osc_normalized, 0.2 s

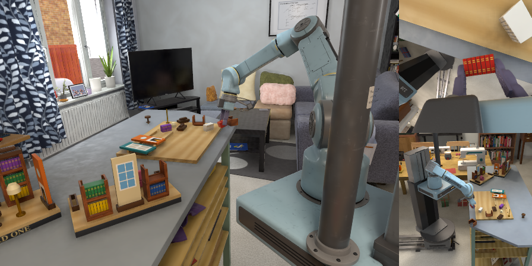R 594 -73 68, -5 30 -95, 91 -37 -16, 46. Camera -281 599 393, 80 -50 -32, -54 -84 -4

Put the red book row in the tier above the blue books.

[-0.051, 0.156, 0.015, -0.170, 0.145, -0.049, -0.16]
